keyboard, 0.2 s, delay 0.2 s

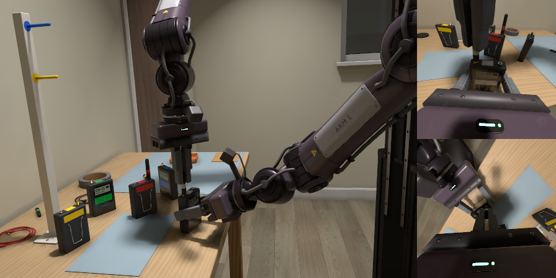R -68 238 713, 0 100 -1, -86 -1 -51, 8. L -61 319 733, -84 36 41, 44 1 90, 64. Base. Camera 1145, -1 22 98, 100 6 0

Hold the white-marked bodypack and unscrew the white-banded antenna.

R> r1 q17 x8 L> x10
